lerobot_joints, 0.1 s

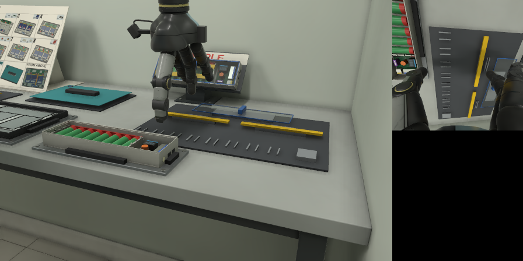R joints -3 28 12 117 -5 31 -29, 639 150 86, 7 8 -99, 68 72 10, 140, tips 0 -83 176, 30 119 162, 0 80 178, -30 125 157. Torso joints 449. Base. Camera 397 -522 269, 37 86 -34, 92 -39 2
{"j1.pos": -3.3, "j2.pos": 28.3, "j3.pos": 11.9, "j4.pos": 116.7, "j5.pos": -4.7, "j6.pos": 30.6, "j7.pos": -29.3, "grip.pos": 92, "thumb_x.pos": 0.0, "thumb_y.pos": -83.3, "thumb_z.pos": 176.1, "index_x.pos": 30.3, "index_y.pos": 119.4, "index_z.pos": 161.6, "middle_x.pos": 0.0, "middle_y.pos": 79.7, "middle_z.pos": 178.4, "ring_x.pos": -30.3, "ring_y.pos": 124.8, "ring_z.pos": 156.8, "t1.pos": 449.2, "forward.pos": 0.0, "left.pos": 0.0, "turn_left.pos": 0.0}

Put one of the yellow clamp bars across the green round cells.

{"j1.pos": -3.9, "j2.pos": 29.1, "j3.pos": 11.7, "j4.pos": 115.7, "j5.pos": -4.9, "j6.pos": 30.6, "j7.pos": -28.8, "grip.pos": 80, "thumb_x.pos": 0.0, "thumb_y.pos": -74.3, "thumb_z.pos": 176.1, "index_x.pos": 30.3, "index_y.pos": 124.4, "index_z.pos": 156.9, "middle_x.pos": 0.0, "middle_y.pos": 69.7, "middle_z.pos": 178.4, "ring_x.pos": -30.3, "ring_y.pos": 124.9, "ring_z.pos": 156.8, "t1.pos": 449.2, "forward.pos": 0.1, "left.pos": 0.0, "turn_left.pos": 0.0}
